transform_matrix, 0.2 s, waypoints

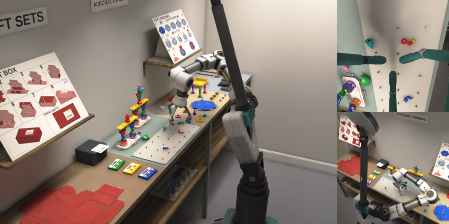R 500 -134 49, 21 1 -98, -80 58 -16, 29, tips 0 -21 168, 19 10 168, -18 10 168. Camera -228 1682 1002, 35 -84 -40, -92 -39 0
matrix: -0.563 -0.800 0.210 0.500 -0.816 0.577 0.012 -0.134 -0.131 -0.165 -0.978 0.049; gripper: 0.029; thumb: 0.000 -0.021 0.168; index: 0.019 0.010 0.168; middle: -0.018 0.010 0.168

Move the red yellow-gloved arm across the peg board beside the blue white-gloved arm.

matrix: -0.661 -0.750 0.007 0.467 -0.750 0.661 0.009 -0.165 -0.012 0.001 -1.000 0.009; thumb: 0.000 -0.021 0.167
